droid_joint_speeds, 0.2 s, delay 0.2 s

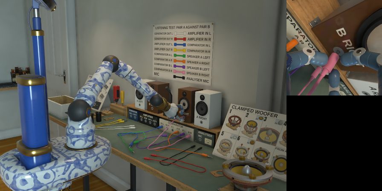R joints -27 49 -42 104 -37 -31 118, 734 -35 142, 84 -1 -55, 26 -87 42, 22, tips 0 -19 133, 16 9 133, -17 10 133. Torso joints 526. Base. Camera -591 -1249 642, 63 75 -20, 77 -64 0

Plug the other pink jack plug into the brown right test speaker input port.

[0.00, 0.00, 0.00, 0.01, 0.01, -0.01, -0.01, 0.85, 0.000, 0.000, 0.000, 0.000, 0.000, 0.000, 0.000, 0.000, 0.000, 0.000, 0.000, 0.000, 0.00]
